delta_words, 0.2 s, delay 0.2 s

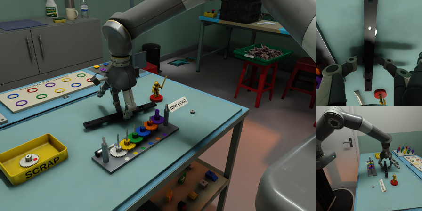R -115 448 764, -2 100 3, -56 -3 83, 37, tips 0 -32 176, 30 125 156, 0 29 178, -30 122 160. Base. Camera 493, 1 49 87, 100 -3 0

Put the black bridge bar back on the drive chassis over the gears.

R down 4 ccw 1 close 21t500509500i500500501m500492500r500503497 B500500500
